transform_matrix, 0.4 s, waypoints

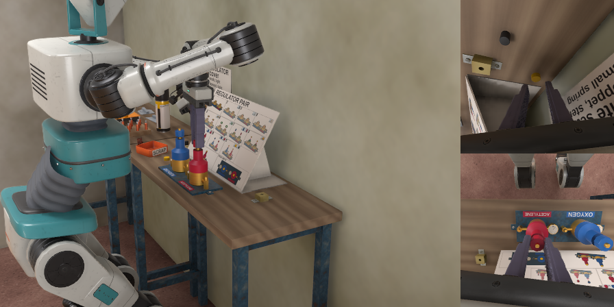R 346 -66 136, 0 0 -100, 16 99 0, 27. L 557 236 39, 29 -51 -81, 87 49 1, 33. Base. Camera -354 -1477 629, 47 82 -32, 87 -50 0
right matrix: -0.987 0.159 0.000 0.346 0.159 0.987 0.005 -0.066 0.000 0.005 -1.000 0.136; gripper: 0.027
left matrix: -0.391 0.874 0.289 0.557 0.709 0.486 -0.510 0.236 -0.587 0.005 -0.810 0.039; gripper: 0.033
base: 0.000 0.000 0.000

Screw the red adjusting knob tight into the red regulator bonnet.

right matrix: -0.490 0.872 -0.003 0.346 0.872 0.490 -0.001 -0.068 0.001 -0.003 -1.000 0.136; gripper: 0.021
left matrix: -0.391 0.874 0.289 0.557 0.709 0.486 -0.510 0.236 -0.586 0.005 -0.810 0.040
